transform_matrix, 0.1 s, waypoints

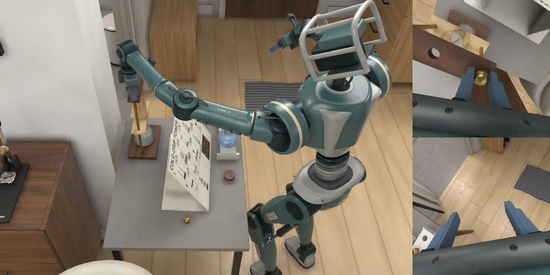R 533 -250 328, 64 5 -77, 9 -100 0, 76. L 572 480 372, 0 0 -100, -91 42 0, 24. Base. Camera -552 974 1450, 54 -41 -74, -59 -81 2
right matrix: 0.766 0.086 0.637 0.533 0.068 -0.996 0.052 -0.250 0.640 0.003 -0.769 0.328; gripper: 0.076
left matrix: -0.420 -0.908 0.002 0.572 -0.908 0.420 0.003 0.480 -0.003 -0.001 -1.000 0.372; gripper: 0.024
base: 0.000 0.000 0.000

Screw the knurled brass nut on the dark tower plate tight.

right matrix: 0.766 0.086 0.637 0.533 0.068 -0.996 0.052 -0.251 0.640 0.004 -0.769 0.327
left matrix: -0.879 -0.477 0.003 0.573 -0.477 0.879 0.001 0.481 -0.003 -0.001 -1.000 0.372; gripper: 0.000
base: 0.001 0.000 0.000
